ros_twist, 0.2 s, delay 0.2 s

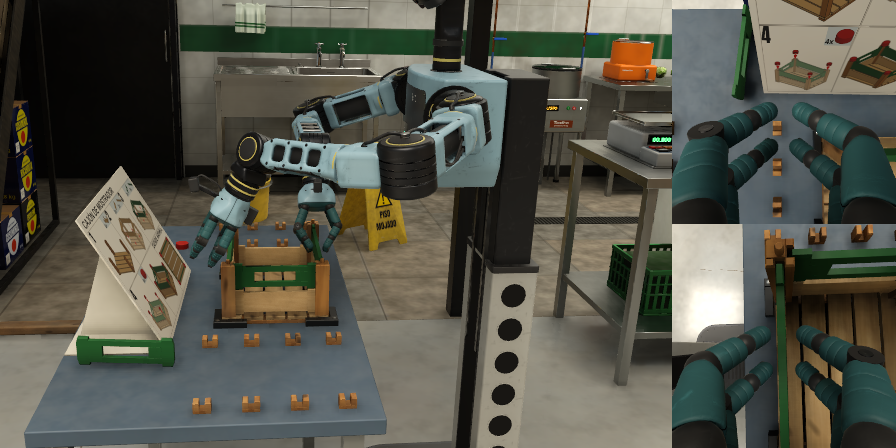R 331 74 134, -1 49 -87, 100 -2 -2, 20, tips 19 -18 131, 19 18 131, -19 18 131, -19 -18 131. L 561 266 184, 48 0 -88, -1 -100 0, 11, tips 19 14 130, 19 -13 130, -19 -13 130, -19 13 130. Base. Camera 460 1591 665, -10 -95 -30, -99 10 2

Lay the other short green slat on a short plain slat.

right_twist: {linear: {x: 0.146, y: -0.153, z: 0.082}, angular: {x: -0.01, y: -0.05, z: -0.47}}
right_gripper: {position: 0.021}
right_thumb: {thumb_x: 0.000, thumb_y: 0.000, thumb_z: 0.000}
right_index: {index_x: 0.000, index_y: 0.000, index_z: 0.000}
right_middle: {middle_x: 0.000, middle_y: 0.000, middle_z: 0.000}
right_ring: {ring_x: 0.000, ring_y: 0.000, ring_z: 0.000}
left_twist: {linear: {x: 0.125, y: 0.120, z: -0.113}, angular: {x: -0.01, y: 0.17, z: -0.17}}
left_gripper: {position: 0.015}
left_thumb: {thumb_x: 0.000, thumb_y: 0.036, thumb_z: 0.014}
left_index: {index_x: 0.000, index_y: -0.064, index_z: 0.029}
left_middle: {middle_x: 0.000, middle_y: -0.063, middle_z: 0.029}
left_ring: {ring_x: 0.000, ring_y: 0.067, ring_z: 0.029}
cmd_vel: {linear: {x: 0.000, y: 0.000}, angular: {z: 0.00}}
